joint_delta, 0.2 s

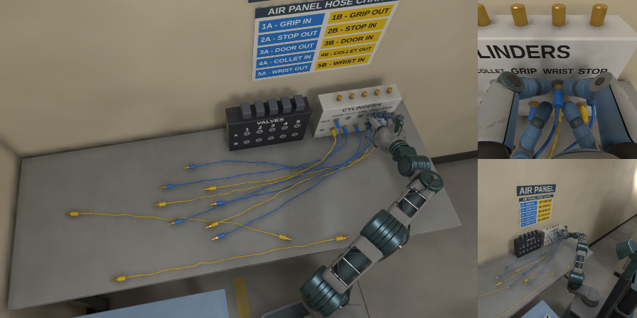R joints -12 79 36 70 -53 14 121, 688 -382 118, 90 -14 -41, -39 -65 -65, 28, tips 0 -24 157, 23 0 157, 0 22 157, -23 0 157. Torso joints 382. Base. Camera 175 331 1226, 43 -16 -89, -34 -94 1

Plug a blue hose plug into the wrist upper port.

R495516491514492499494510t500498501i503500501m500509502r497500501 B500500500
